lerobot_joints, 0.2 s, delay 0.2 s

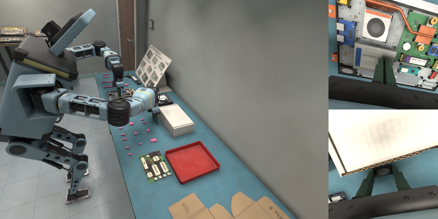R joints 118 39 -96 84 82 -76 51, 618 -241 21, 16 0 -99, -7 -100 -1, 44. L joints 126 27 -102 110 92 -80 82, 454 84 50, 0 1 -100, 1 -100 -1, 3. Torso joints 356. Base. Camera 254 -1025 713, 39 72 -58, 90 -42 9
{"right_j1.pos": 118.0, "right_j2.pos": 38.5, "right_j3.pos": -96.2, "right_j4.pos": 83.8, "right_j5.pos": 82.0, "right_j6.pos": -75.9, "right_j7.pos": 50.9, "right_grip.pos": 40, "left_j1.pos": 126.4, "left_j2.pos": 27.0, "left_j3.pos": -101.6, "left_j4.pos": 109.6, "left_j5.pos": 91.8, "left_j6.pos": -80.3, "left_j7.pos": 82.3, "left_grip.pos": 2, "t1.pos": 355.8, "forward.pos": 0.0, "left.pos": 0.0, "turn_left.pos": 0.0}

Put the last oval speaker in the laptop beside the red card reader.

{"right_j1.pos": 118.0, "right_j2.pos": 38.5, "right_j3.pos": -96.2, "right_j4.pos": 83.9, "right_j5.pos": 82.0, "right_j6.pos": -75.9, "right_j7.pos": 50.9, "right_grip.pos": 31, "left_j1.pos": 124.5, "left_j2.pos": 27.1, "left_j3.pos": -102.6, "left_j4.pos": 108.7, "left_j5.pos": 89.7, "left_j6.pos": -79.1, "left_j7.pos": 81.7, "left_grip.pos": 0, "t1.pos": 355.7, "forward.pos": 0.2, "left.pos": 0.1, "turn_left.pos": 0.0}
